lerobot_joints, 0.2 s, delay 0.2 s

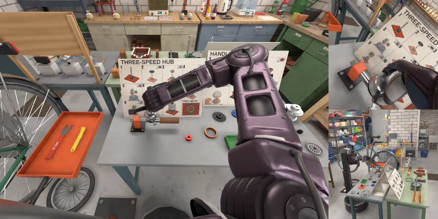R joints 104 45 -122 121 48 -70 103, 497 -156 99, 0 0 -100, 97 -25 0, 51, tips 11 8 105, 20 71 105, 5 71 105, -8 35 47, -18 35 43. Torso joints 679. Base. Head -27 47. Camera 122 -38 549, 61 -31 -73, -45 -89 0
{"j1.pos": 104.2, "j2.pos": 45.1, "j3.pos": -121.6, "j4.pos": 120.5, "j5.pos": 48.0, "j6.pos": -70.0, "j7.pos": 103.0, "grip.pos": 63, "thumb_x.pos": 11.4, "thumb_y.pos": 7.8, "thumb_z.pos": 104.6, "index_x.pos": 19.7, "index_y.pos": 71.4, "index_z.pos": 105.3, "middle_x.pos": 4.6, "middle_y.pos": 71.3, "middle_z.pos": 105.4, "ring_x.pos": -8.1, "ring_y.pos": 35.1, "ring_z.pos": 47.1, "little_x.pos": -18.4, "little_y.pos": 34.7, "little_z.pos": 42.9, "t1.pos": 678.7, "forward.pos": 0.0, "left.pos": 0.0, "turn_left.pos": 0.0, "pan.pos": -26.9, "tilt.pos": 47.1}

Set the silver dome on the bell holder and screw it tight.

{"j1.pos": 108.2, "j2.pos": 34.7, "j3.pos": -127.5, "j4.pos": 116.2, "j5.pos": 58.3, "j6.pos": -78.3, "j7.pos": 125.3, "grip.pos": 45, "thumb_x.pos": 14.0, "thumb_y.pos": 29.4, "thumb_z.pos": 101.6, "index_x.pos": 18.9, "index_y.pos": 60.7, "index_z.pos": 104.6, "middle_x.pos": 4.6, "middle_y.pos": 59.5, "middle_z.pos": 103.4, "ring_x.pos": -8.1, "ring_y.pos": 35.4, "ring_z.pos": 46.7, "little_x.pos": -18.2, "little_y.pos": 34.9, "little_z.pos": 43.0, "t1.pos": 681.2, "forward.pos": 0.0, "left.pos": 0.0, "turn_left.pos": 0.0, "pan.pos": -26.9, "tilt.pos": 47.1}
